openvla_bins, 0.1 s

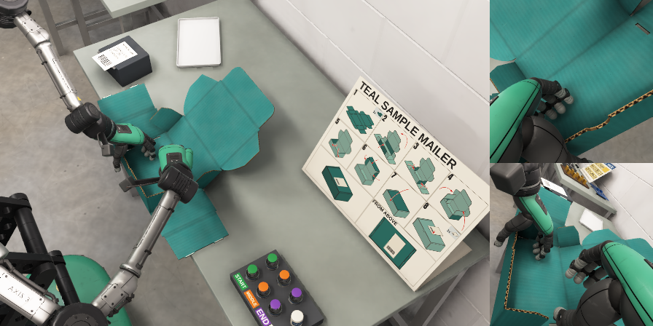R -183 24 1256, -12 39 91, -11 -92 38, 41, tips 15 19 125, 21 75 125, 4 75 125, -12 75 122, -27 77 109. L -297 -4 1403, -7 66 75, -85 35 -39, 77, tips 15 0 125, 22 -95 125, 3 -88 124, -13 -86 121, -27 -88 109. Base. Camera 1947, -1 -61 -79

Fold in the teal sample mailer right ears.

133 128 127 134 116 123 109 128 128 128 128 128 128 128 128 128 128 128 128 128 128 128 128 128 128 128 128 128 199 128 128 128 128 128 128 128 128 128 128 128 128 128 128 128 128 128 128
